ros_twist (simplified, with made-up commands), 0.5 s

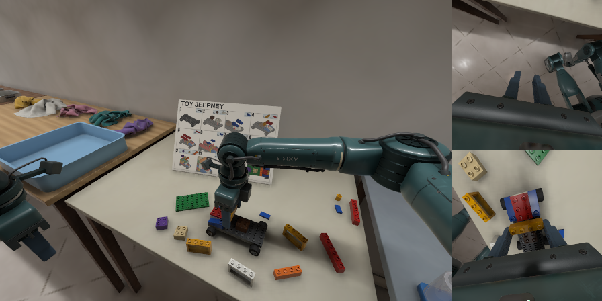R 451 -52 74, 1 0 -100, 87 -49 1, 62. L 340 326 149, 0 0 -100, -53 -85 0, 26. Base. Camera 118 -7 490, 84 -7 -53, -8 -100 0

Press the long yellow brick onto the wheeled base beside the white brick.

right_twist: {linear: {x: 0.001, y: -0.001, z: -0.029}, angular: {x: 0.00, y: 0.00, z: 0.00}}
right_gripper: {position: 0.053}
left_twist: {linear: {x: 0.000, y: 0.000, z: 0.000}, angular: {x: 0.00, y: 0.00, z: 0.00}}
left_gripper: {position: 0.026}
cmd_vel: {linear: {x: 0.000, y: 0.000}, angular: {z: 0.000}}
